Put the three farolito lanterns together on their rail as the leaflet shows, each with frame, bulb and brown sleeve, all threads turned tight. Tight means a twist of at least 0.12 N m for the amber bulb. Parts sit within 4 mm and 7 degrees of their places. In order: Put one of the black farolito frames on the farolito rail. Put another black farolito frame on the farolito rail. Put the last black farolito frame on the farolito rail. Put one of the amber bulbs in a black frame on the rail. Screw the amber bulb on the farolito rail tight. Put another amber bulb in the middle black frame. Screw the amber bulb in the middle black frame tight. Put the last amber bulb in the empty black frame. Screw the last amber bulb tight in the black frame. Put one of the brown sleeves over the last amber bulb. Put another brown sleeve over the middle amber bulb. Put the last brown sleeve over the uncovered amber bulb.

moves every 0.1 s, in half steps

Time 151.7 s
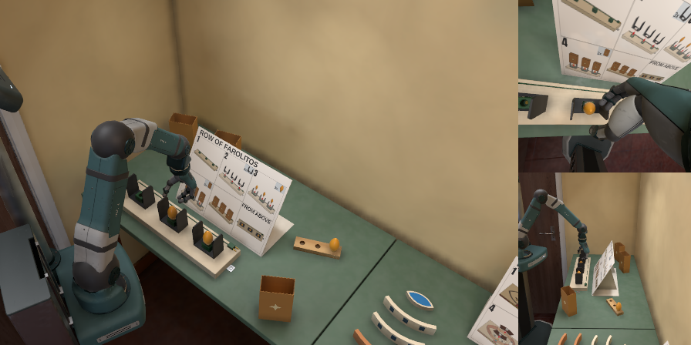C544 R434816540443581485577559523044t515518624i524576625m506576625e417698476

R579432456509502495500i500503500
R598464448511502493500
R606488444510502490500
R614502447512504489500
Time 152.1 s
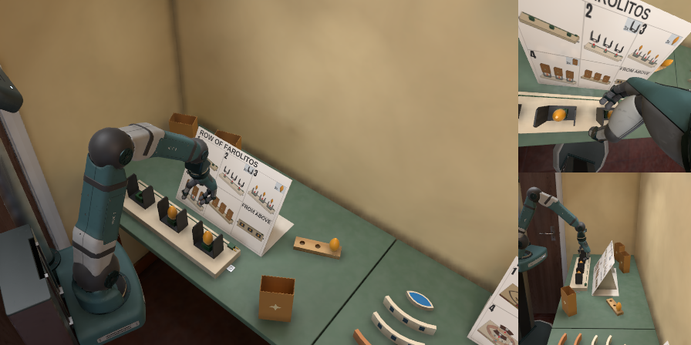C544 R455806529447585493581552526050t515515624i524579625m506579625e419694464

R618506448511504486500
R621510451510504485500
R623512455510504485500
R625516462508504483500
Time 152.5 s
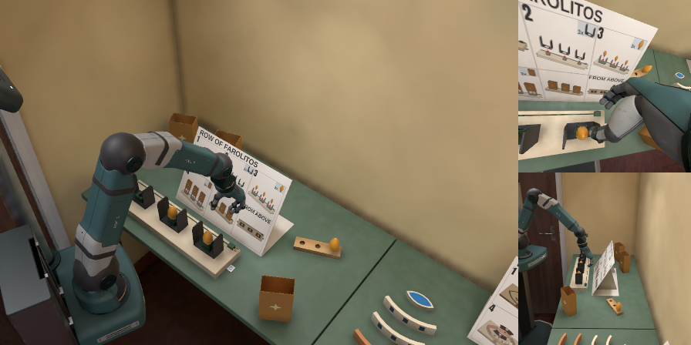C544 R480808520456590501587542526050t515515624i524579625m506579625e426694461

R624520466508504483500
R626522470507504482500
R626524473507504482500
R626526477507506482500
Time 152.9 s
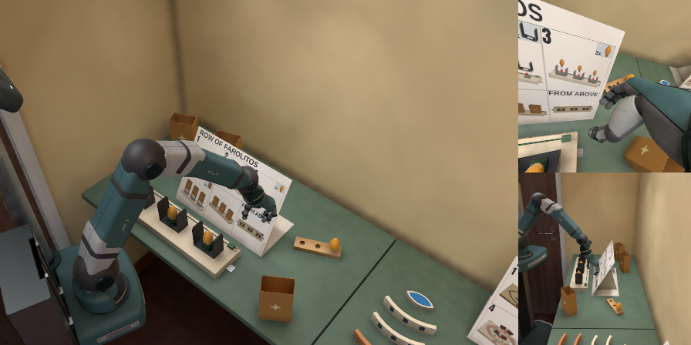C544 R502812516466594506591532525050t515515624i524579625m506579625e438699462

R625530482507506482500
R626532486505504481500
R626534490505504481500
R623534493507506482500
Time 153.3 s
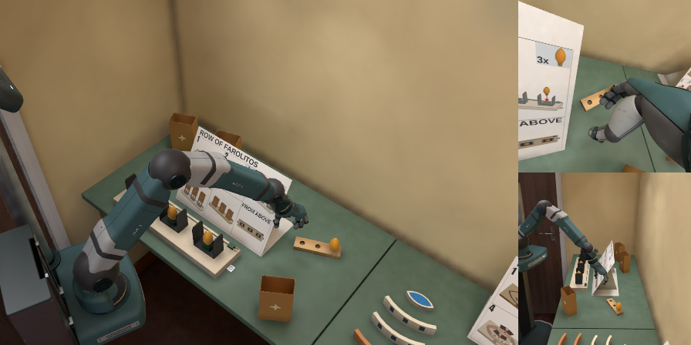C544 R531819513479597511596519522050t515515624i524579625m506579625e451709464

R623536496507506482500
R622538500507504482500
R620540504507504482500
R613538506505504484500
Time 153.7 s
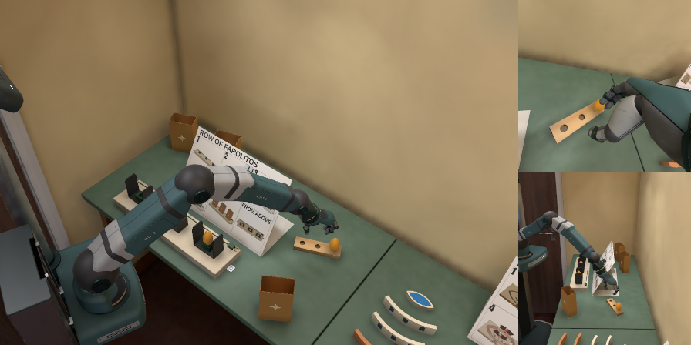C544 R556826514490598515598507519050t515515624i524579625m506579625e465723466

R599536507504504485500
R575528506504502488500
R549520503505502491500
R523510503
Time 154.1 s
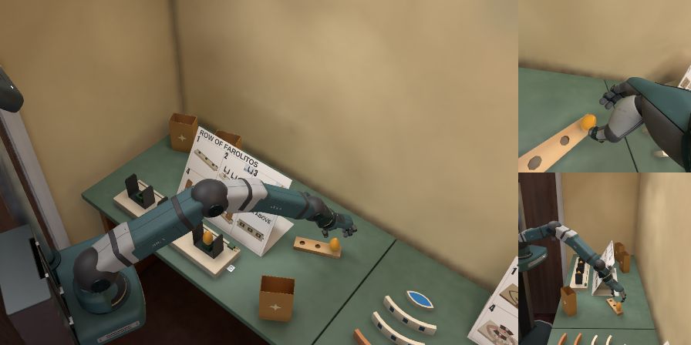C544 R570831515497598517598500517050t515515624i524579625m506579625e473737467

R507504501
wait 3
R500500500500500500500
hold
hold
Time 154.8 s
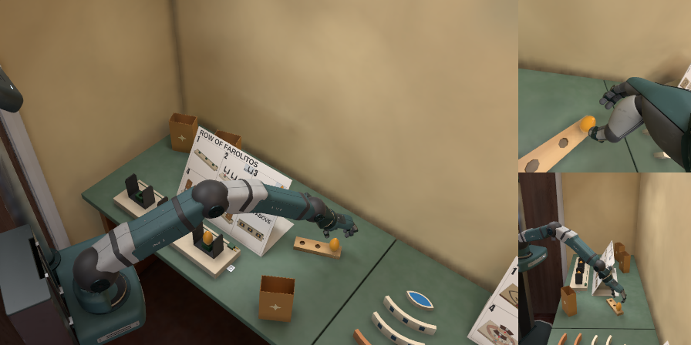C544 R571831515497598517599500517050t515515624i524579625m506579625e473738467

R500516503
R502536507
R502556507
R500564503t500507500i500494500m500494500
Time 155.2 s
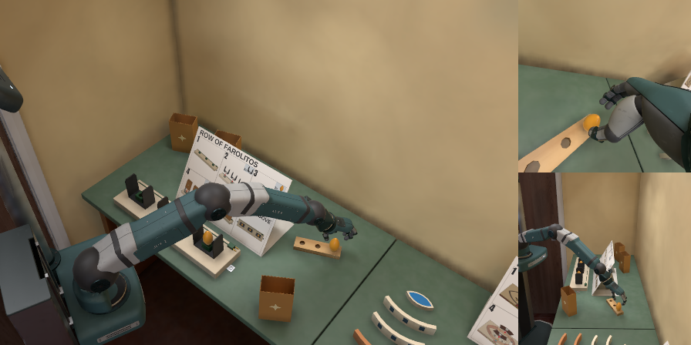C544 R571836516497598517598500517050t515515624i524579625m506579625e475742468

R497560500t500513500i500488500m500488500
R500546500i500488500m500488500
R500526500t500510500i500488500m500488500
Rt500498500i500496500m500499500
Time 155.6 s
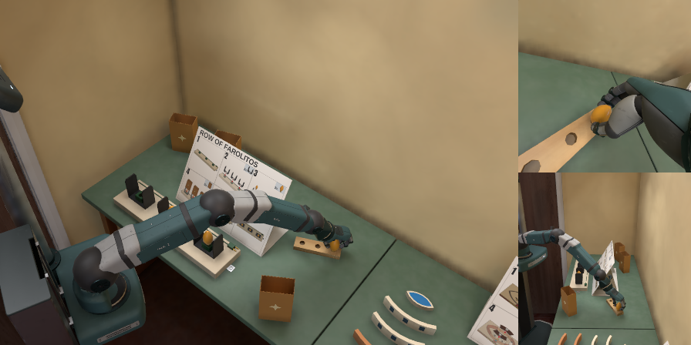C544 R571847516497598517598500517029t515524624i524568626m507568626e477748469

Rt501503499i499500499m500500499
R500502500t502509498i499499499m500499498
Rt502511498i499498499
Rt501509498m500497499
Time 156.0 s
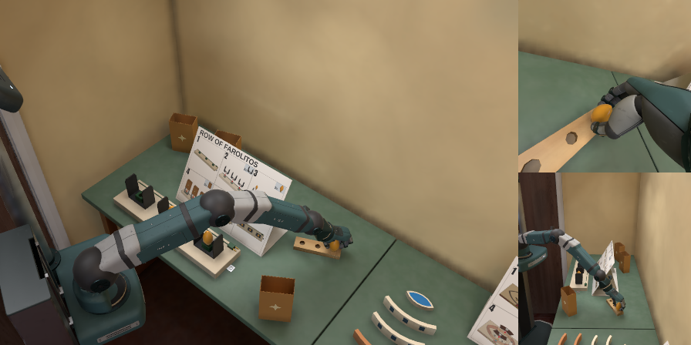C544 R571847516497598517598500517029t515524624i524568626m507568625e477749469

Rt500510498i499494499m500495499
hold
hold
R500488500
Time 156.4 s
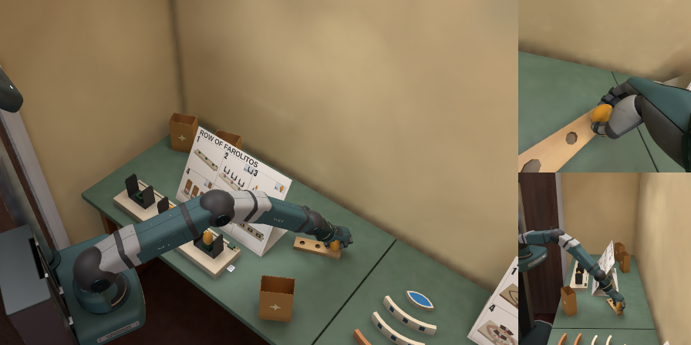C544 R571847516497598517598500517028t515525624i524568626m507568625e477749469

R500472500
R500448500
R500428500
R494408501500498500500
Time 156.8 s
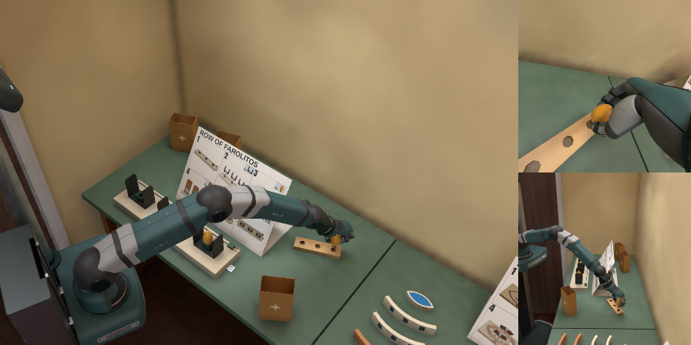C544 R571838516497598518598500517028t515525624i524568626m507568625e475742468

R486394502
R469390503497494500500
R451400504496492499500
R427422505496488499500
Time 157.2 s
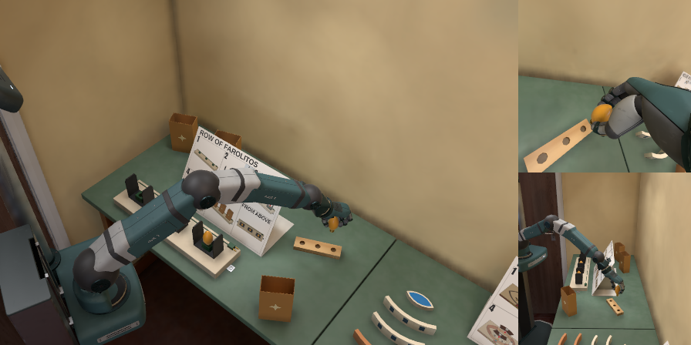C544 R565816516498599516598499521028t515525624i524568626m507568625e467726466

R408444506496486499500
R394470508494484498500
R389490508494482498500
R386500511494482501500
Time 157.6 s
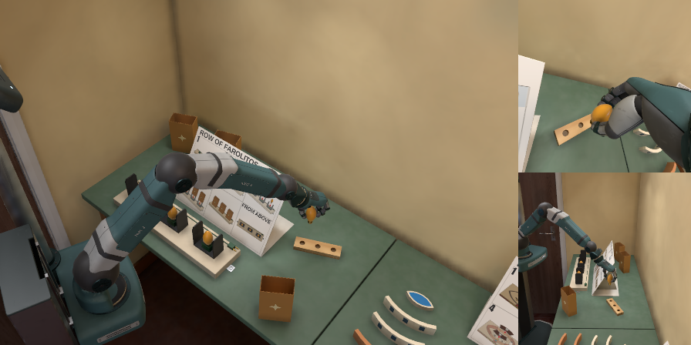C544 R544809517499599512595497532028t515525624i524568626m507568625e453710464

R386502514494482501500
R387502517496482499500
R387502517496480499500
R387502520497480500500
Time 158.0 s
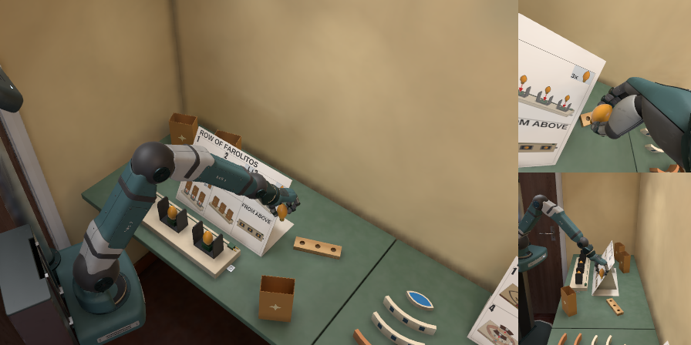C544 R524809520498600510590497543028t515525624i524568626m507568625e441701462

R387502523497480500500
R388502525499480502500
R388502528499480502500
R388502531499480502500
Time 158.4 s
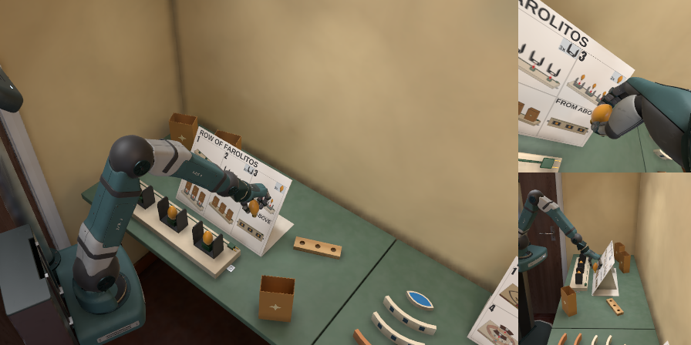C544 R501809523498600508584497555028t515525624i524568626m507568625e430695461

R389502534500478503500
R387502535500478503500
R388502538502478504500
R391502541502480504500
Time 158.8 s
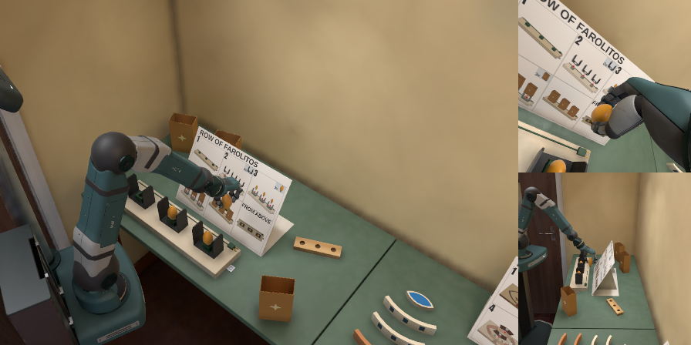C544 R476809530496600507573498568028t515525624i524568626m507568625e421692459

R391502544502478504500
R390500545502478504500
R389500547503478505500
R392500549503478505500
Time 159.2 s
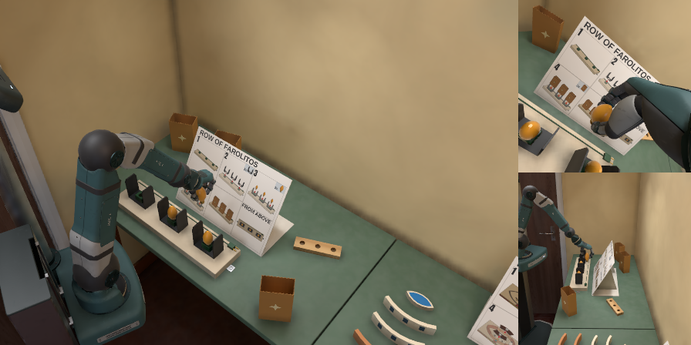C544 R455809539493599508562498579028t515525624i524568626m507568625e415691460

R392502552501478506500
R391502554501478506500
R391502556502478507500
R393502558503478505500
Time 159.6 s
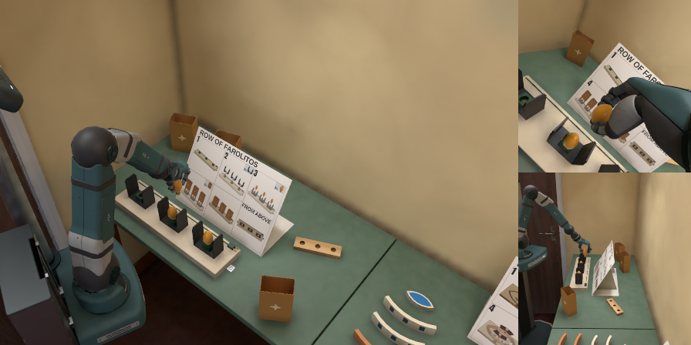C544 R434809549488599507548500588028t515525624i524568626m507568625e410692463

R394502559502478504500
R394504559501478506500
R396510560501480506500
R401530557502482504500
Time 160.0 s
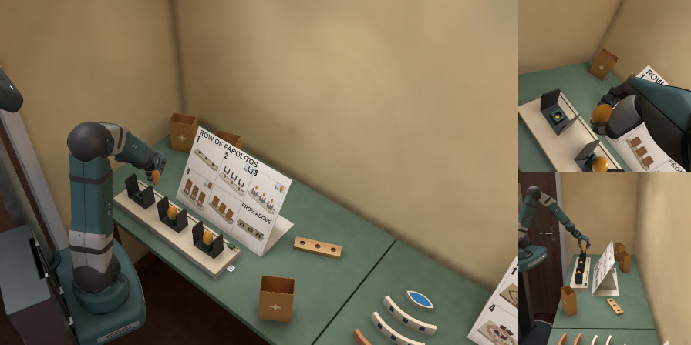C544 R413810560485599505534501594028t515525624i524568626m507568625e406694470

R410550551500482503500
R432570540502486501500
R453580527502492501500
R474570513
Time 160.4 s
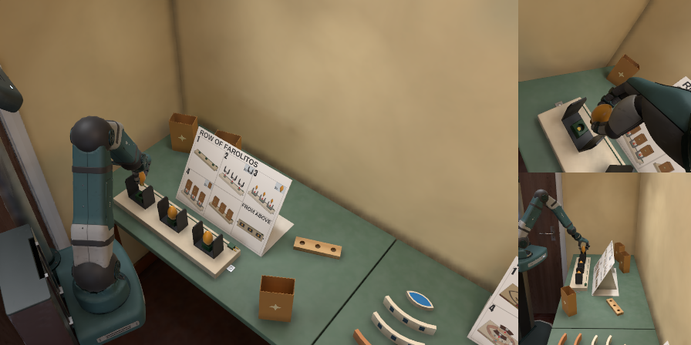C544 R400823569484599503525501597028t515525624i524568626m507568625e403702485

R488548506
R496524502
hold
hold
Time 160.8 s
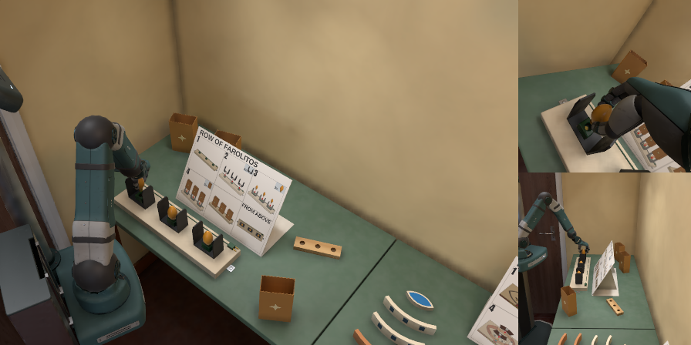C544 R398830570483598504525500597028t515525624i524568626m507568625e402705490

hold
hold
R500500500500500500500
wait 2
R499502494
R499506489
R497514490
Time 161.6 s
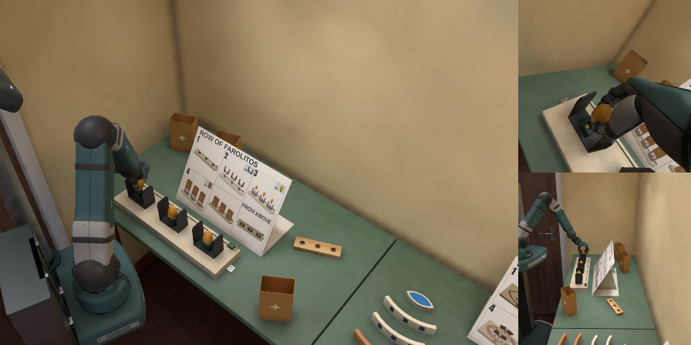C544 R398831568483598504525500597028t515525624i524568626m507568625e402705490

R499522494
R500522500
R500518500
R500516497
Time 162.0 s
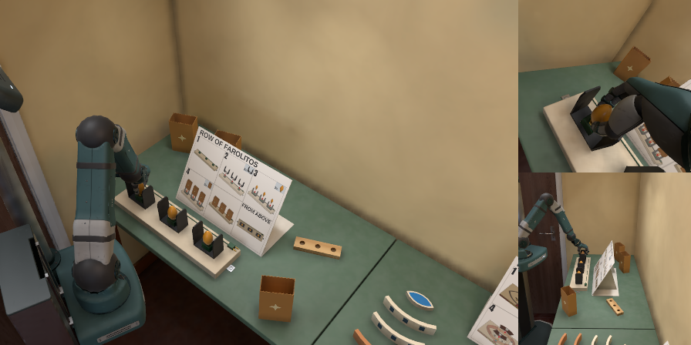C544 R398835568483598504525501597028t515525624i524568626m507568625e402707492

R501514498
hold
Rt499509498i500494498
hold
hold
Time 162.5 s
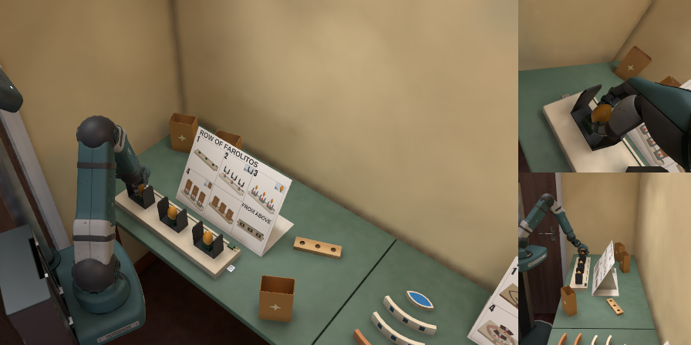C544 R398836568483598504525500597029t515524624i525568625m507568625e402708493

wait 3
Rt500505499i500498499m500498499
Rt499500500i499500500m500499500
Rt500498500i500502500m500502500
Rt500496500i500504500m500504500
R498502499t500493500i500508500m500508500
Rt500495500
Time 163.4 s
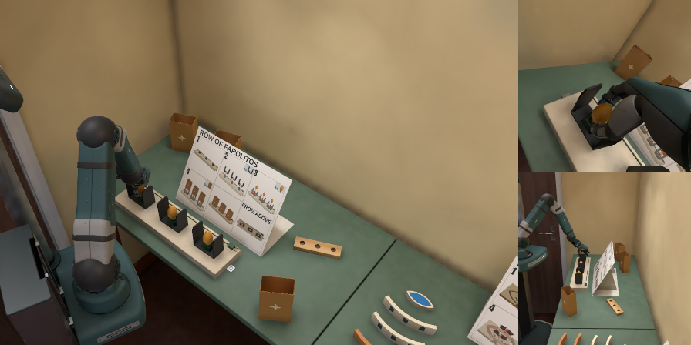C544 R398837568483598504525501597040t515519624i525574625m507574625e402709494

hold
hold
R500500503491496498500
R499500504474490494500
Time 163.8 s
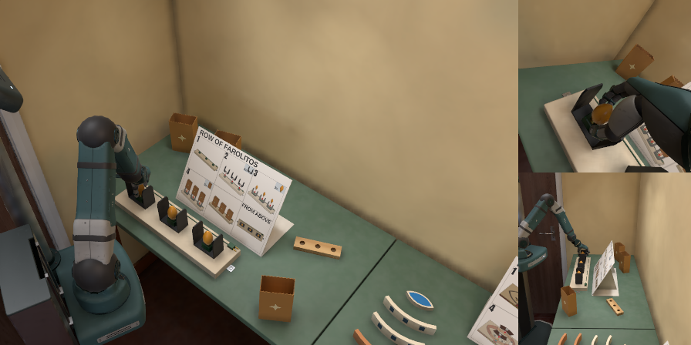C544 R398837568484599499523505597044t515518624i524577625m507577625e402709494

R498500509451484491500i499500500
R497498513431476491500
R497498513425472491500t501502500m500499500
R498500512435476494500t501507500i500497500m499497500
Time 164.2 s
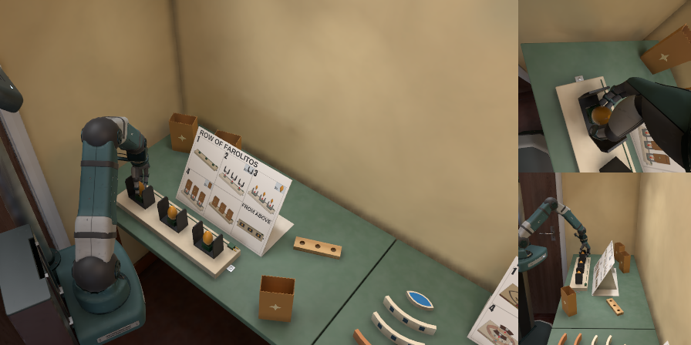C544 R398836569494588452508548587043t515518624i523577625m507576625e402715500

R498500506454482499500t500508500i500492500m500492500
R499498502477490500500t500501500i500499500m500499500
R500498500493512499500t500505499i500499500m500498499
R507500498500558500500t501510498i500497499m500496498
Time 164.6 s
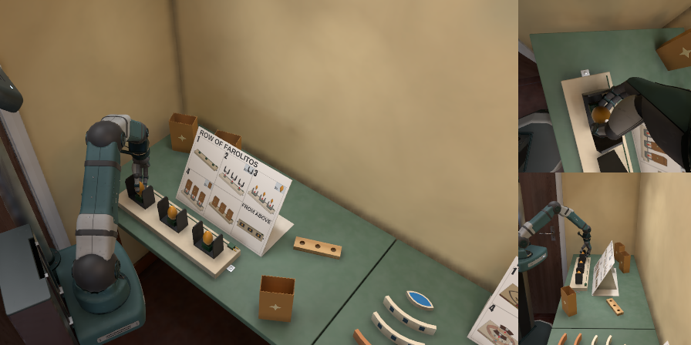C544 R397836569492579440511561579035t515523624i524573625m507573625e402723506

R511500496500598500500t501513497i499494499m500494498
R512500494500614500500t502514497i499493499m500492498
R511500493500616500500t501512498m499493499
R507500491500614500500t501509498i500496499m499495499
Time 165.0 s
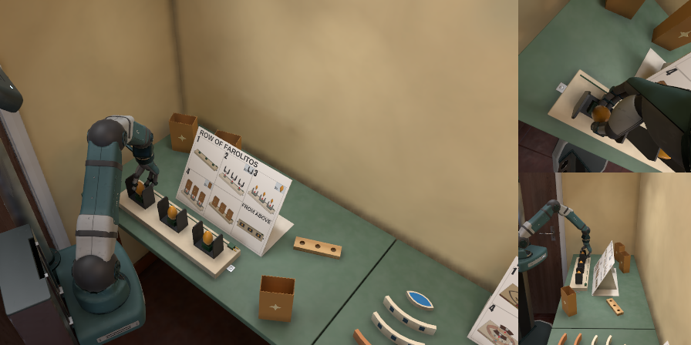C544 R398836568451580464565560547032t515524624i524572625m506571625e404720504

R507500491500598500500t500505499i500498499m500497499
R505500494500558500500t500501500i500499500m501500500
R503500500500504500500t500499500i500502500m501502500
R499500504500442500500m500502500
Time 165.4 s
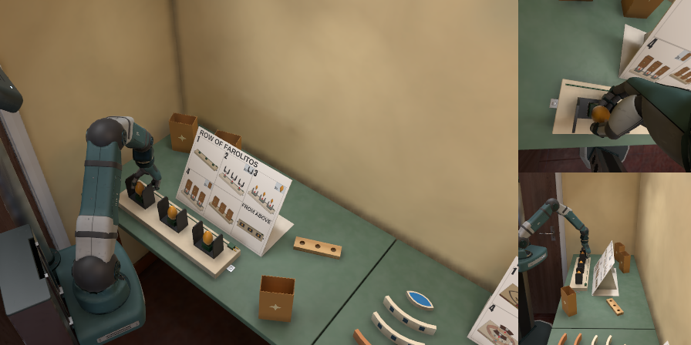C544 R398836568443580482576560524035t515522624i524572625m507572625e404717502

R495500509500400500500
R493500509500386500500
R489498507500384500500
R489500504500386500500
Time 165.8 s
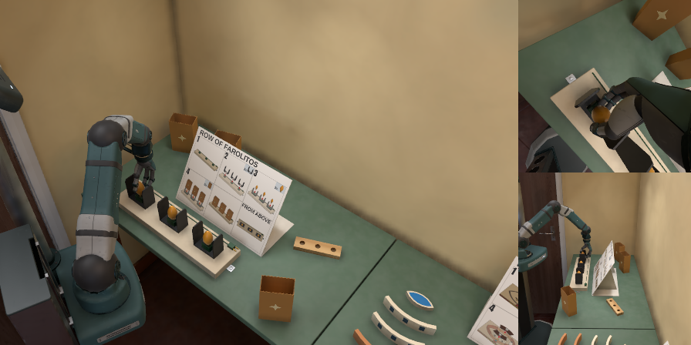C544 R398836568477580444530560574037t516522624i524574625m507574625e403721505

R490500503500402500500t499500500i500496500m500496500
R494500501500444500500
R500500500500496500500m500501500
R505500497500558500500t500504500i499500500m500499500
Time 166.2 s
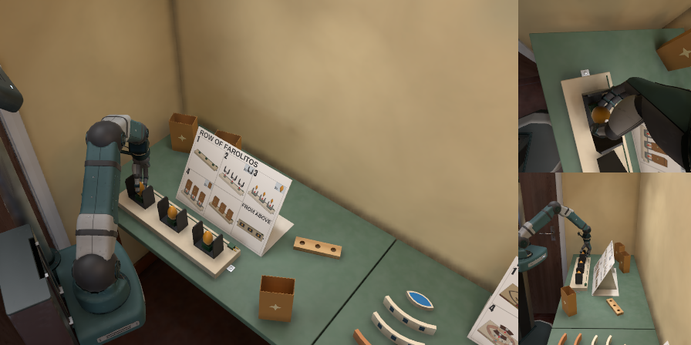C544 R398836569495580440506560580035t515521624i524571625m507572625e402723506

R509498495500600500500t501510498i499498500m500496499
R512498494500614500500t501512498i499496500m500494499
R512500492500614500500t501509498i499496499
R507500491500614500500t501509498i499495499
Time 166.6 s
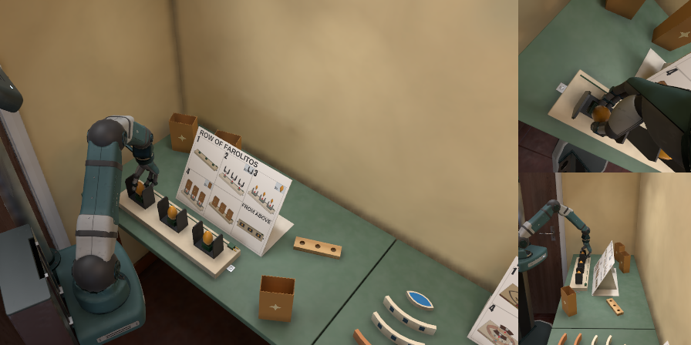C544 R398836568451580465565560547033t516524624i524571625m507572625e404720504

R506500489500598500500t500506499i500497499m500497499
R505498494500558500500t500501500i500499500m500499500
R504498498497504500500t500498500i500502500m500502500
R499500504497442500500t500498500i500503500m500503500
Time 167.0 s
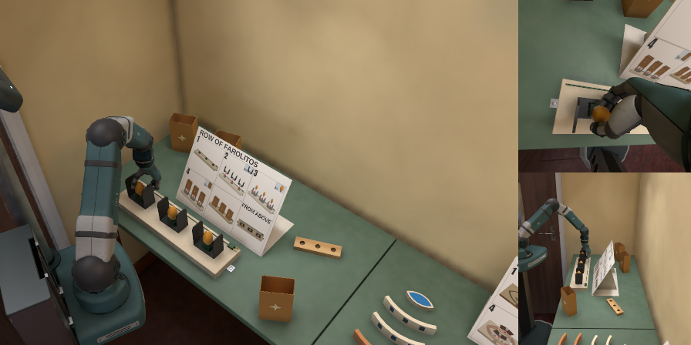C544 R398836568443580482576560524035t516523624i524572625m507573625e404717502

R495500509500400500500
R493500509502386501500i500501500m500501500
R489498507500384500500
R488500503500386500500
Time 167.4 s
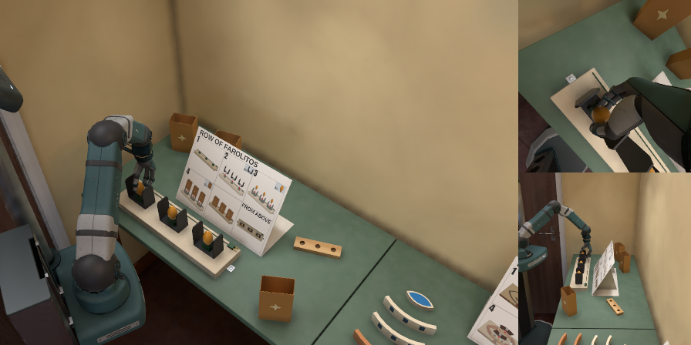C544 R398836568477580444531561573038t516521624i524575625m507575625e403721505

R490500503500402500500t499505500i500495500m499495500
R494500501500444500500
R500500500500496500500i500495500m500498500
R507500498500556500500t499502500i499499500
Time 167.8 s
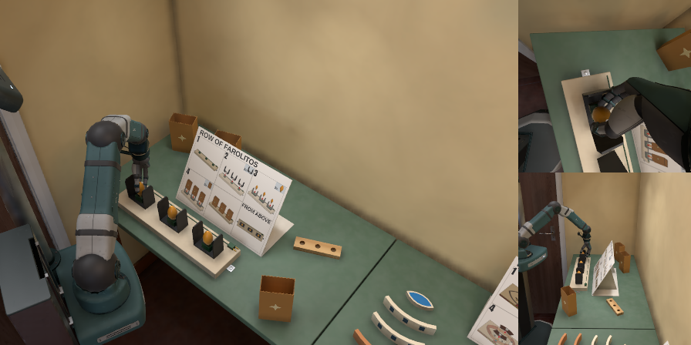C544 R397836569495580440506561579034t516523625i524571625m506572626e402723507

R511500496500598500500t500508498i499497499m500496498
R512500494500614500500t502514496i499494498m500492497
R510500490500614500500t502516496i499493498
R509498489500612500500i499493499m500492498
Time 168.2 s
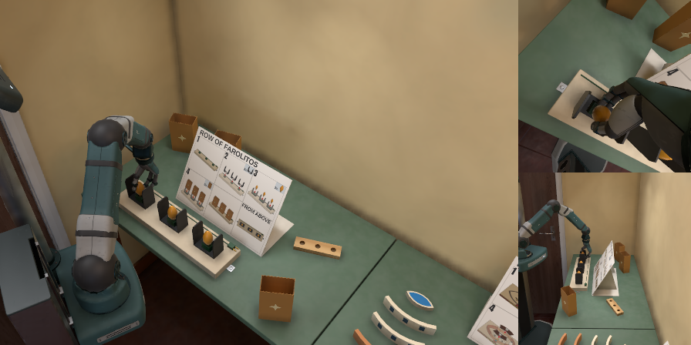C544 R398836568452580464564560548032t516525624i524571625m507572625e404720504

R507498491500596500500
R505498494500554500500
R504498498500518500500i499492498
hold
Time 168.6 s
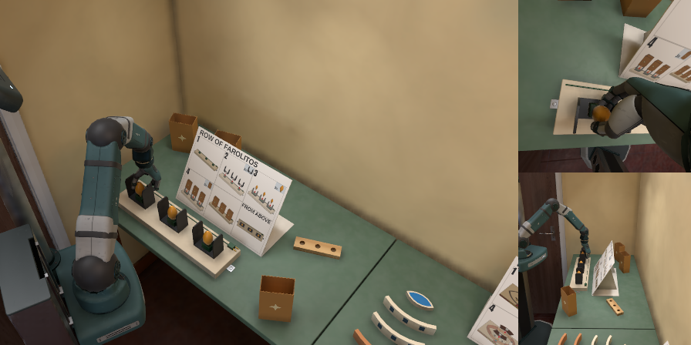C544 R398836568442580483577560523032t516524624i525571625m507571625e404717502

hold
R502498497499500502500t501509498i499496499m500496499
R503496500500494500500t500502500i500499500m500499500
R500496503500456500500t500498500i500502500m500502500
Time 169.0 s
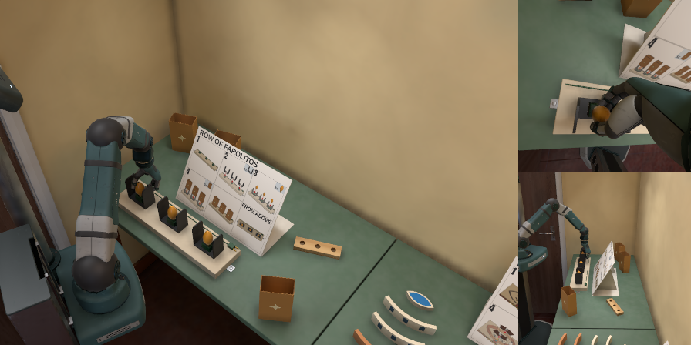C544 R398836568443580482576560524033t516524624i525572625m507572625e404717502

R497498507500412500500t499497500i500503500m500503500
R493498509500390500500
R490500510500386500500
R488500506500386500500t500498500
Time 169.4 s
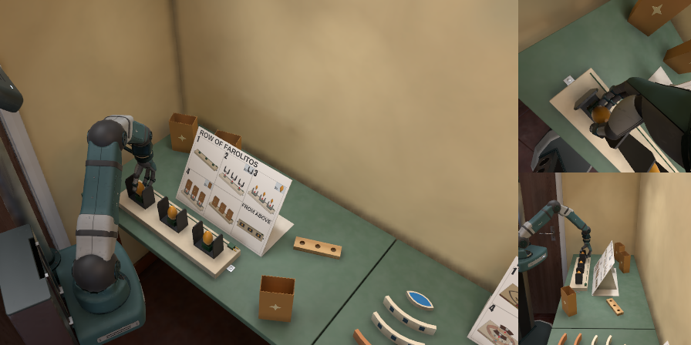C544 R398836569473580446536560572039t516521624i525574625m507575625e403721505

R489500501500392500500t499505500i499495500m500495500
R494500501500430500500
R500500500500478500500i499495500m499500500
R504500498500540500500i499499500m500498500
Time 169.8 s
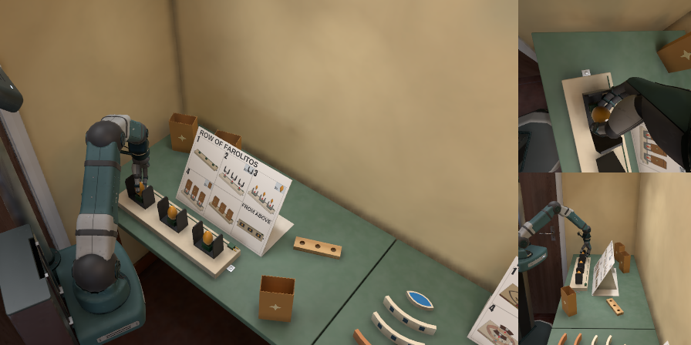C544 R397836569495580440507560580034t515523625i524572626m506573626e402723506

R508500496500590500500t501509498i499497499m500496498
R512500494500612500500t502511497i499495499m500493498
R512500492500616500500t502511497
R509498489500616500500t501510498
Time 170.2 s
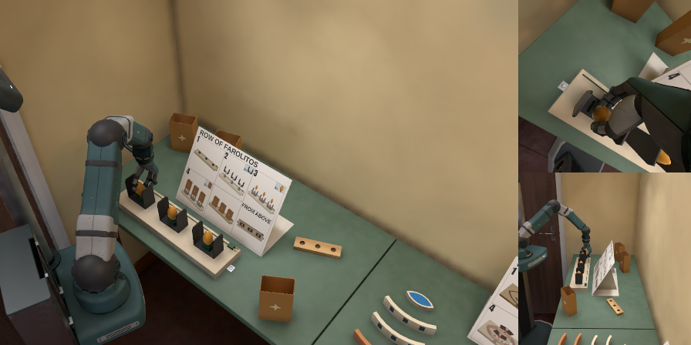C544 R398836568454580462562560551032t516525624i524572625m507572625e404720504

R507498488500608500500t500508498i499496499m500495499
R506498492500570500500t500502500i500498500m500498500
R504498495497522500500t500499500i500501500m500501500
R500498503497458500500t500497500i500503500m500503500
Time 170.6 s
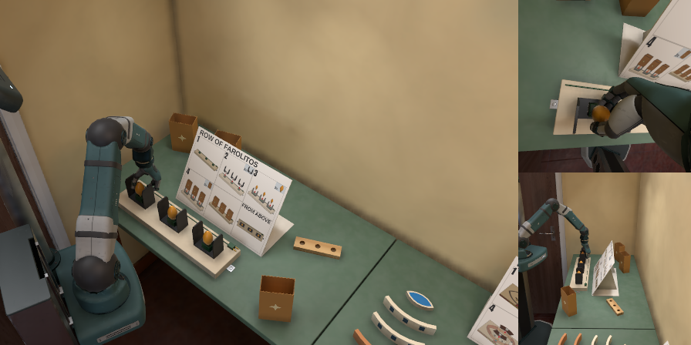C544 R398836568442580483577560522034t516523624i524572626m507573626e404717502

R497500507500410500500
R493500509500388500500
R489500507500384500500i500499500m500499500
R488500506500384500500t499499500i500499500m500499500
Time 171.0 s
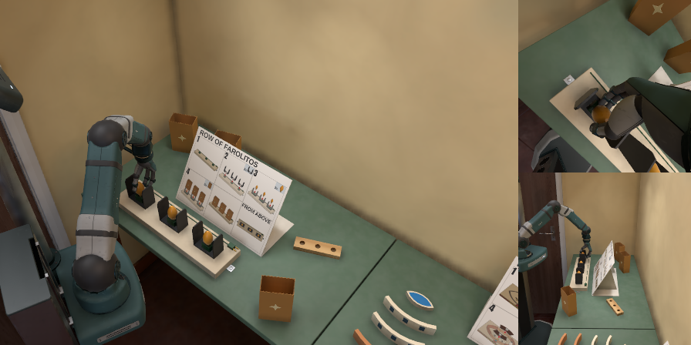C544 R398836568468580449543560567039t516521624i524575625m507575625e403721505

R489500504500392500500t499505500i500495500m500495500
R494500501500430500500t499504500i500495500m500498500
R498500499500480500500t500504500i500495500m500500499
R504498498500542500500i499498499m500498499
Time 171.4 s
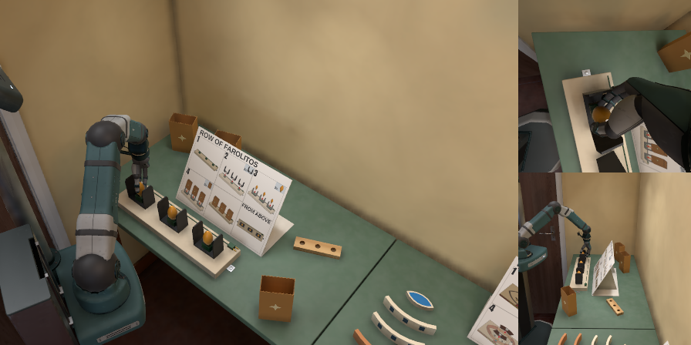C544 R397836569497580440505561579034t515523624i525571626m507573626e401723507

R510500497500590500500t500508498i499496499m500494498
R512500494500612500500t501510498i499495499m500493499
R512498492500616500500t501510498i499494499
R509498489500614500500t501511498m499493499
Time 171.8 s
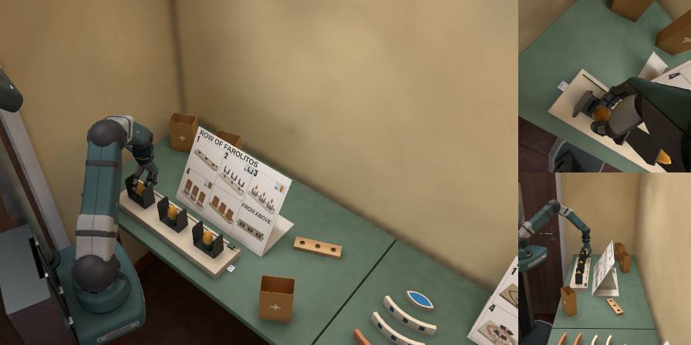C544 R398836568454580462562560551032t516525624i524571625m507573625e404720504

R507500488500606500500t500508498i499495499m499495499
R506498489500570500500t500503499i500498499m500498499
R504498495500522500500t499499500i500501500m501501500
R500498503497460500500t499497500i500503500m501503500
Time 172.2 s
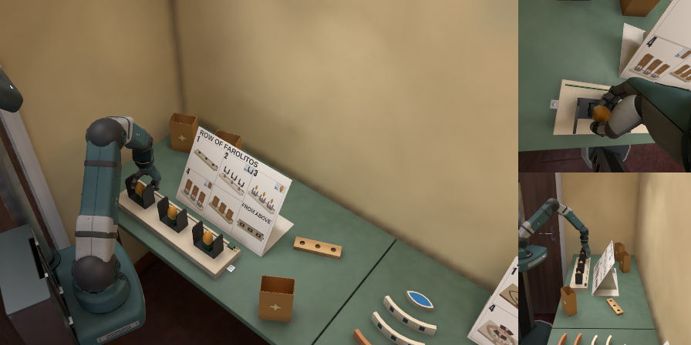C544 R398836568443580481576560525035t516523624i525573625m507573625e404717502

R497498507497410500500m500503500
R494500508500386500500
R489500507502384501500m500499500
R488500506500386500500t500498500m500499500
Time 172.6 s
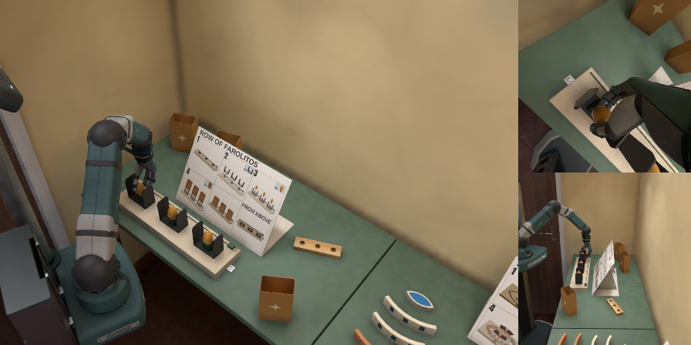C544 R398836568473580446535560571038t516521624i525575625m507575625e403721505

R489500504500392500500t500505500i499495500m500495500
R493500502500430500500t500504500m500499500
R498500499500478500500t500504500i499495500
R505500497500540500500i499499499m500497499
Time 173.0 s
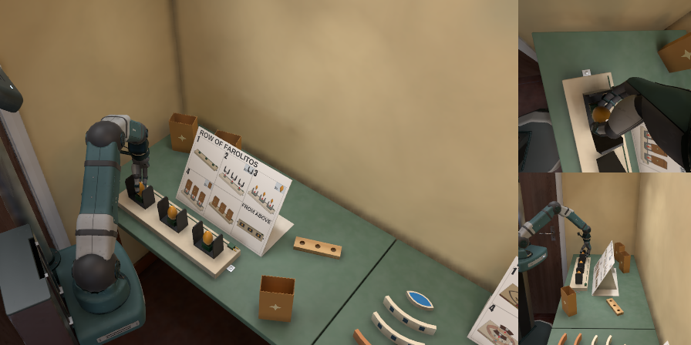C544 R397836568495580440507561579035t516523624i524572626m507574626e401723507

R509500495500588500500t500508498i499496499m499494498
R512500494500612500500t501511498i499494499m499492498
R512500492500616500500t501512497i499493499
R510498490500614500500t501513497i499492499m500492498
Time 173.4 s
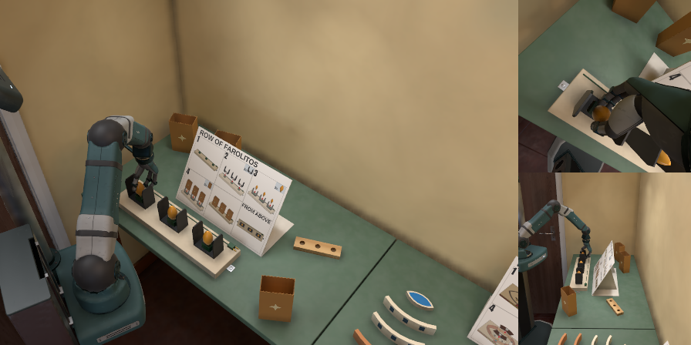C544 R398837568454580461561560551032t516525624i524572625m506572625e404720504

R509498489500606500500
R506498489500568500500i499492498
R502498494500526500500t500513497
R502498497
